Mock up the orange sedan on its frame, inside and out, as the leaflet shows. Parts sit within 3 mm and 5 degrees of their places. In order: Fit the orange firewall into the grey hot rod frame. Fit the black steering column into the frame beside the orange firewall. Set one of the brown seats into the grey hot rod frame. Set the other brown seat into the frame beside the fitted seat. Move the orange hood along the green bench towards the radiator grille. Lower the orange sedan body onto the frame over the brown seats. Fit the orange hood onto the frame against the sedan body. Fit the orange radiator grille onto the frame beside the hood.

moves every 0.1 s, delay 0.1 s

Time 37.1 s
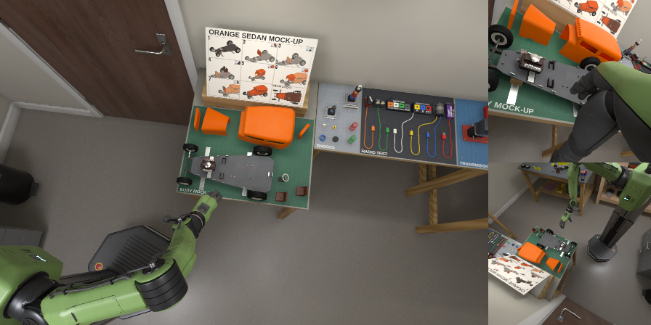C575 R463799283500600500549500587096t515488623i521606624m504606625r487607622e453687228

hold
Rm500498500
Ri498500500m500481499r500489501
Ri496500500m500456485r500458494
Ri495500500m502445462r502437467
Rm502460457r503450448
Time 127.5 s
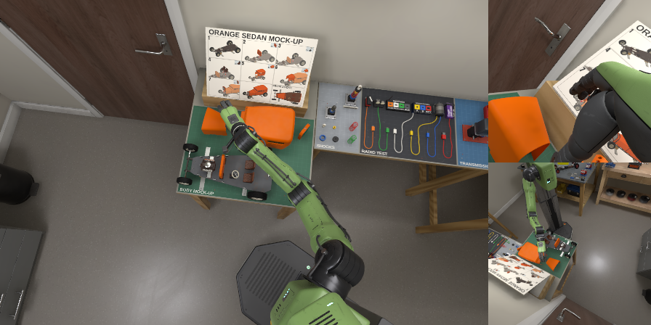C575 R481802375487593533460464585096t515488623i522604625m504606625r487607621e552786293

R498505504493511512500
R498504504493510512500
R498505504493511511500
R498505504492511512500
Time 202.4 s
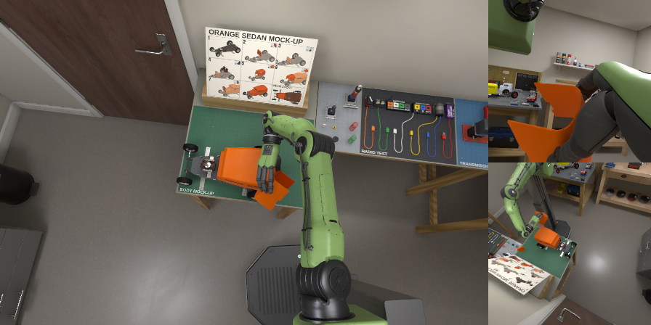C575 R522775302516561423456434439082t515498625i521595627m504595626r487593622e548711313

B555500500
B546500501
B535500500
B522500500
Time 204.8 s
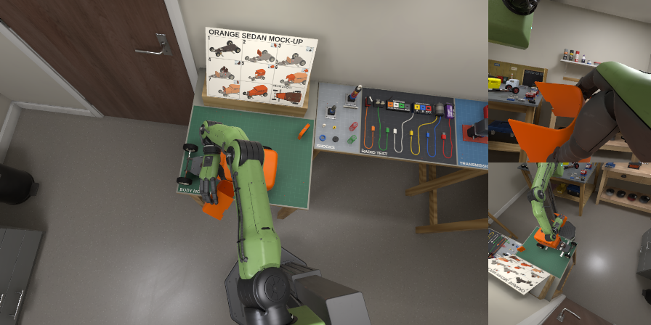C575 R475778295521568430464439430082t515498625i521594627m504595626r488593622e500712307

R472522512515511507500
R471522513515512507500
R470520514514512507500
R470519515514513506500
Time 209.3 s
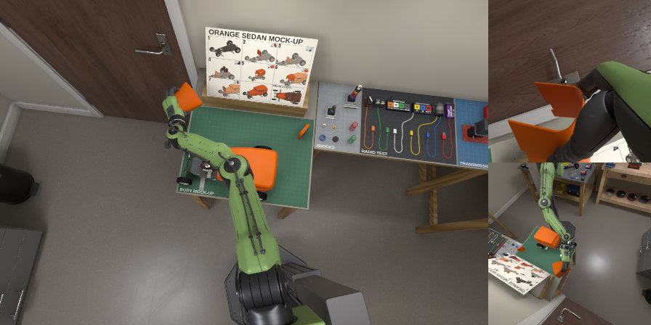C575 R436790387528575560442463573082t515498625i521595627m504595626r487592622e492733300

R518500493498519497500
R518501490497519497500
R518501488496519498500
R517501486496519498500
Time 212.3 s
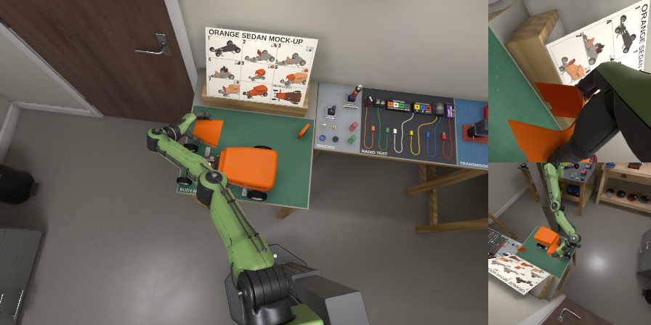C575 R458796361566575495522487597083t515497625i521595627m504594626r488592622e474742291

R494505482498499496500
R489510464496498493500
R488513454495497492500
R489513453494496493500
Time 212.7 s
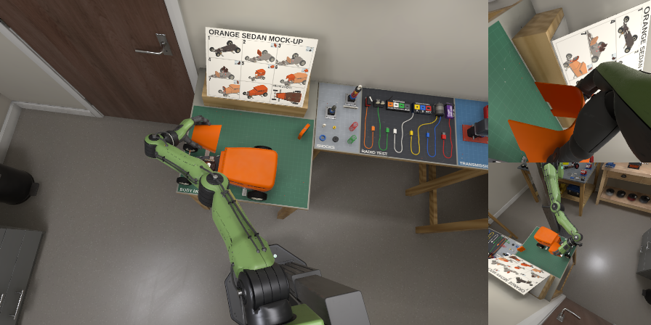C575 R455799351571571493519490598083t515497625i521595627m504594626r488592622e476747289

R492519455494496495500
R497526461494497497500
R504533476496498499500
R508533490
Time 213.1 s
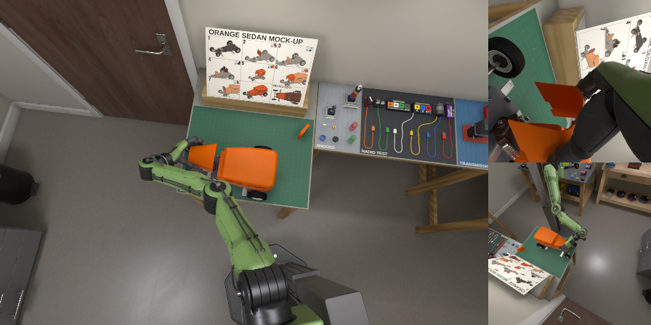C575 R453808334575565492513497599083t515497625i521595627m504594626r488592622e478756284

R507521498499500501500t500518501i499498500
R502507500
hold
hold
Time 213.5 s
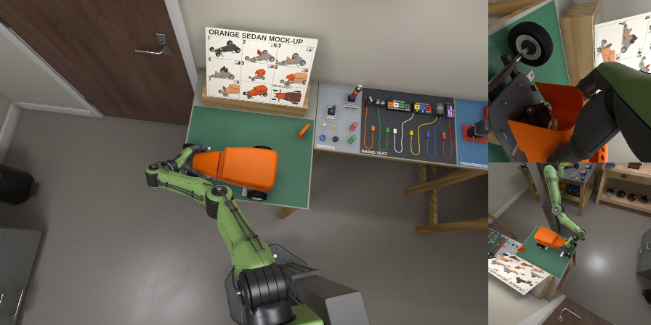C575 R455816333575566492513498599083t515497625i520595627m504594626r488591623e479758282

hold
hold
R501500500
R501501501499500500500
R502502502
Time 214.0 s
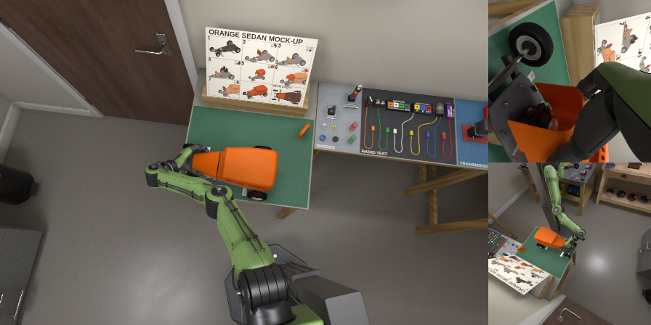C575 R455816333575565491513498599083t515497625i520595627m504593626r488591623e478758282

hold
R501502500
R501503499
R501504499
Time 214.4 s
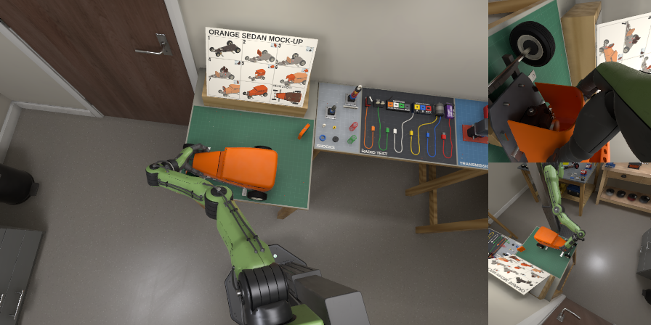C575 R455817333575565491513499599083t515497625i520595627m504593626r488591623e478758282

R501505500
R501505500500500501500
R500505500
R500503500
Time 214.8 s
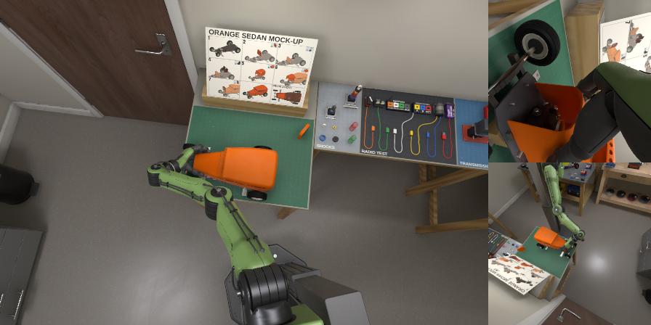C575 R456819333574566491513499599083t515496625i520595627m504593626r488591623e478758282

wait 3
R500501500
hold
R500501500499499500500i501499500m500492500r499499500
hold
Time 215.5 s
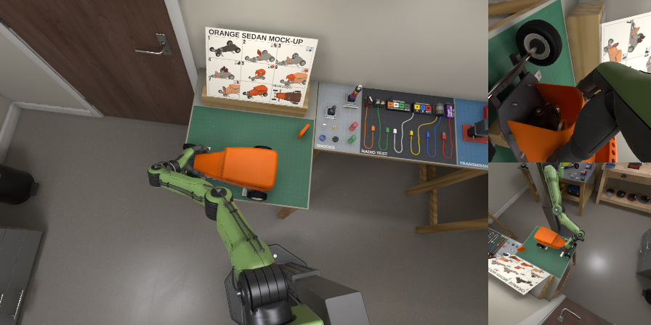C575 R456820333574566491513499599083t515496625i520595627m504593626r488591623e478758281

R500501500500500500500
hold
Rt500514501m501493500
Rt500505501i500499500m500498500
Rt500499500i500501500m500501500r500501500
Rt500498500i500502499m500502500r500503500
Rt500498500m500504500r500504500
Rt500497500m500505500r500505500
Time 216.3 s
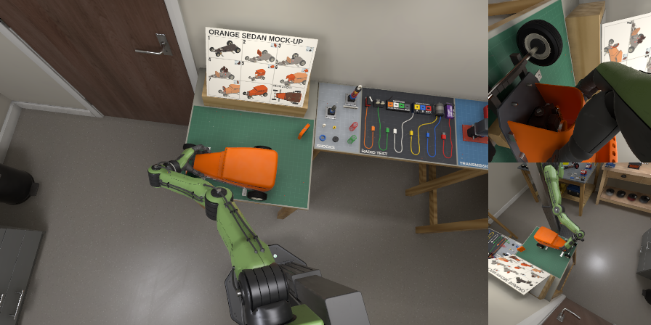C575 R456820333574566491512499599086t515493624i521595627m503594626r487592622e478758281

Rt500495499i500508498m500511500r500509500
Ri501512497r501509499
Rt501497499i501512496r501508499
Rt501499499i500505498
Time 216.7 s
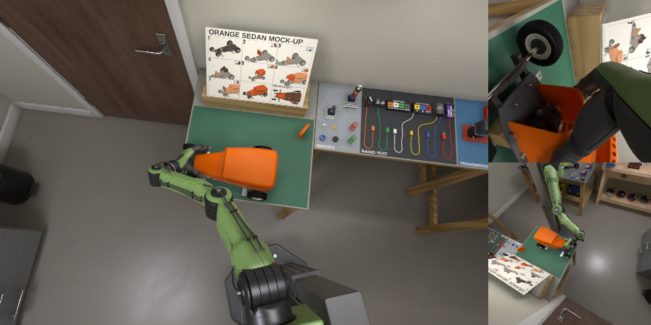C575 R456820333574566491512499599096t515488623i521602625m503606626r487603622e478758281

Rt501500500m501500499
Rr500501500
hold
hold
R499499500
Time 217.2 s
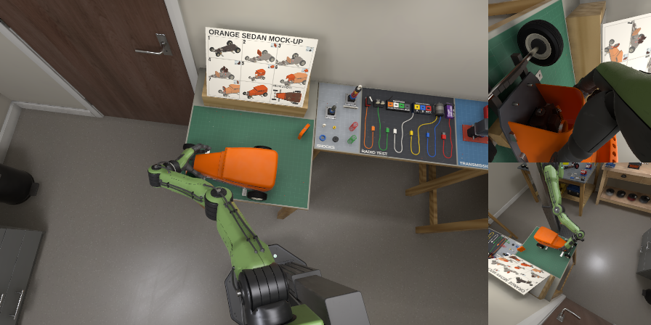C575 R456820333574566491512499599096t516488623i521601626m504606625r488607622e478758281

R497494500
R495488501
R492482501
R489476502501499500500
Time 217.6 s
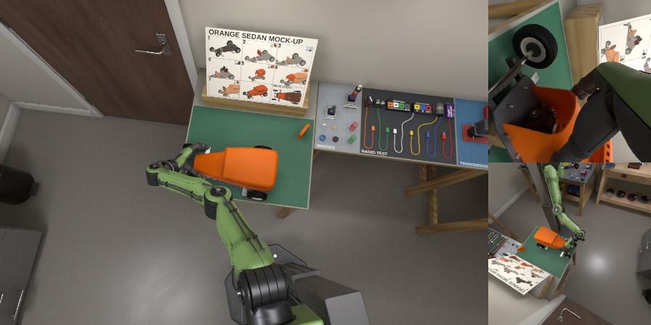C575 R454817333574566491512499599096t516488623i521601626m504606625r488607622e478758282

R484470505502496502500
R480467509503492504500
R476465512505489505500
R474464514506487507500
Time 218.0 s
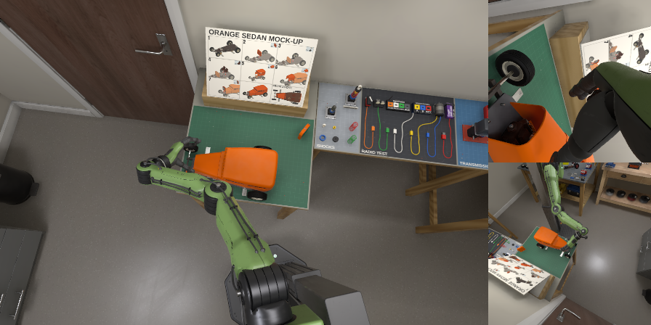C575 R446804337572569500504496600096t516488623i521601626m504606625r488607622e478754285

R473464515506486507500
R473465515506485507500
R474466515507484506500
R474467515507484506500
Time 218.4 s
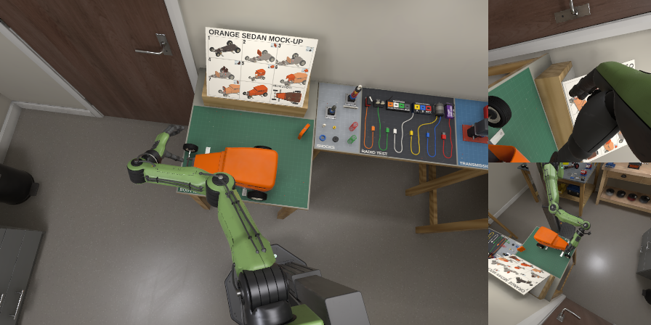C575 R435789344562575521484486598096t516488623i521601626m504606625r488607622e480747291

R473466515507484506500
R473466516506484505500
R475469515505487504500
R479474513504490504500
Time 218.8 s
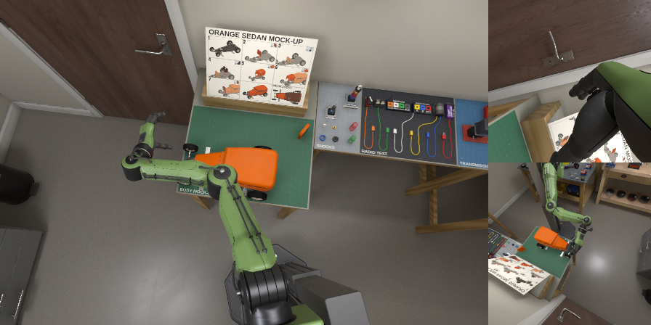C575 R423774352549576542463475590096t516488623i521601626m504606625r488607622e482740296

R488485507502494502500
R496495502
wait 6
Ri499505498m500492501r500498500
Ri497505498m500470494r500475500
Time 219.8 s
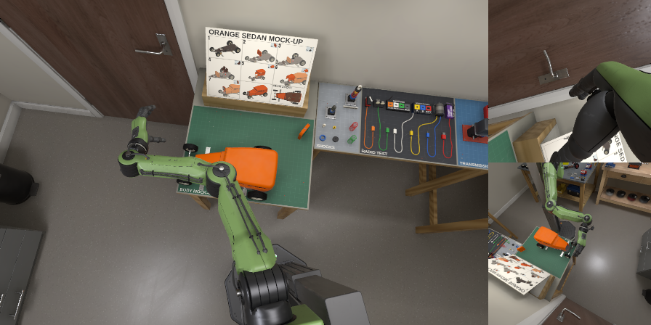C575 R418769354544577547457472586096t516488623i521601626m504606625r488607622e481737297

Ri496505498m501448474r501445484
Ri496504498m502450453r502442458
Rm500471458r502464447
Rm501491478r501490465
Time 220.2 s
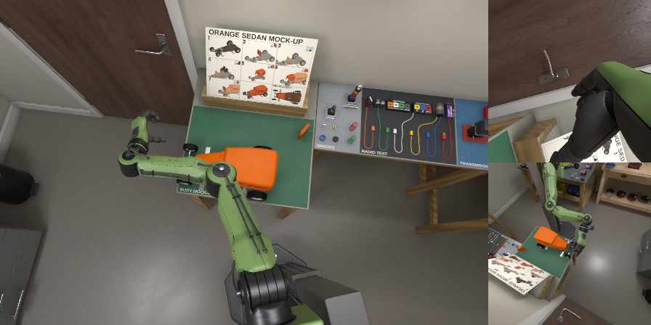C575 R418769354544577547458472586072t516488623i516603625m505547589r489544592e481737297

Rm501498493r501499485
Rm501500498r500499495
Rm500500498
Rr500500499 B499500500
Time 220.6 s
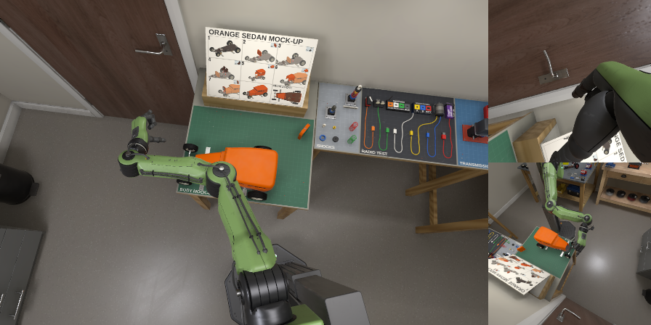C575 R418769354544577547457472586070t516488623i515602625m506543575r490540567e481737297

B494500500
B485500500
Rt499500500 B476500500
R504498501500500501500 B467500500
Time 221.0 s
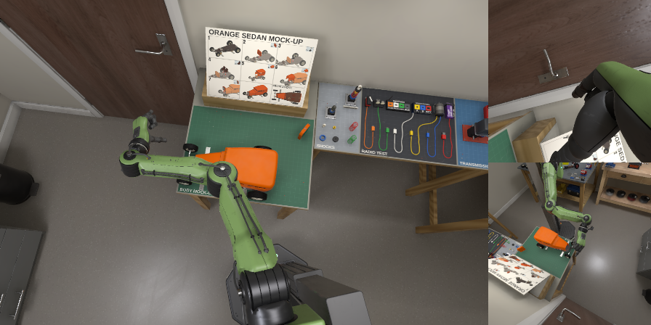C575 R420769355544576547457472586070t516488623i515602625m506543574r490540566e484737297

B458500500
B450500501
B444500501
B439500501
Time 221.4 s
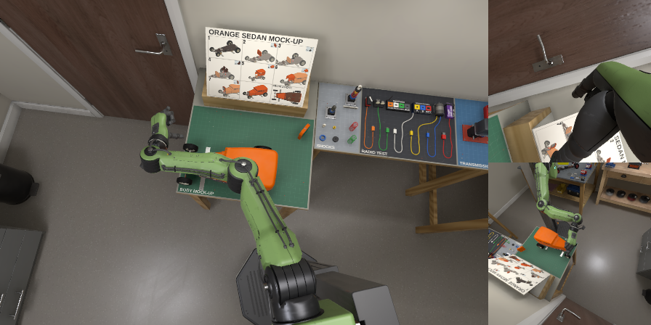C575 R440769359544577547458472586070t515488623i515602625m506543574r490540566e506737302

B435500501
B432500501
B431500501
B430500500
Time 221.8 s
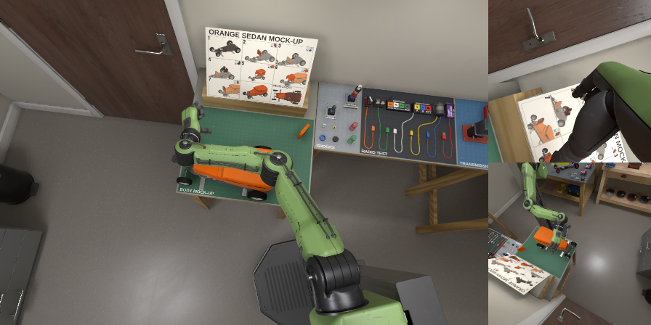C575 R464769364544577547457472586070t515488623i515602625m506543574r490540566e527737306

B431500500
R500500499 B433500501
B436500501
B440500501
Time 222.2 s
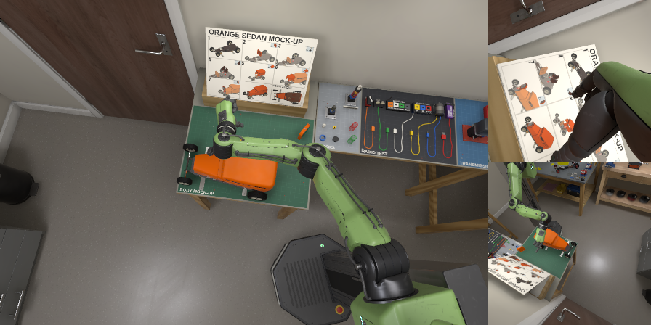C575 R493769370544577547457472586070t515488623i515602625m506543574r490540566e556737312

B447500501
B454500501
B462500500
B470500500
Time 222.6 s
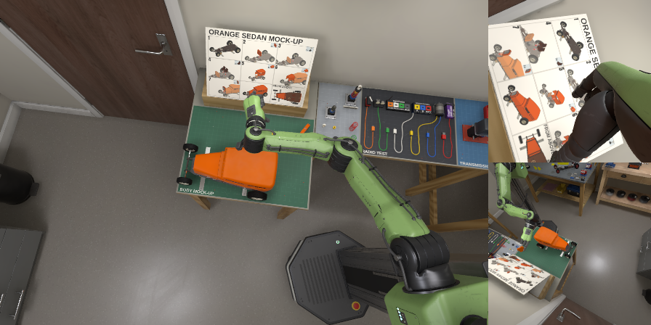C575 R516769374543577547457471586070t515488623i515602625m506543574r490540566e579737317

B479500500
B488500500
B496500496
B500500484
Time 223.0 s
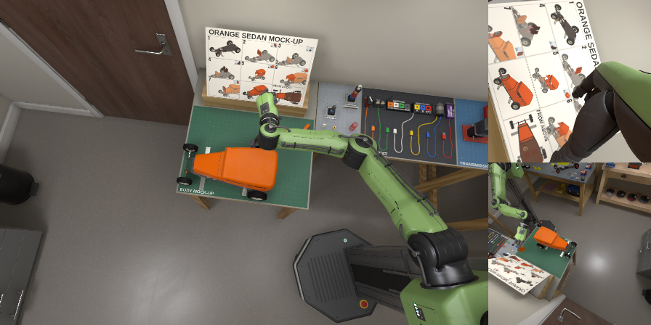C575 R526769376543577547457471586070t515488623i515602625m506543574r490540566e588737319

B501500471
R501500501 B500500467
R503499502 B500500478
R501499500
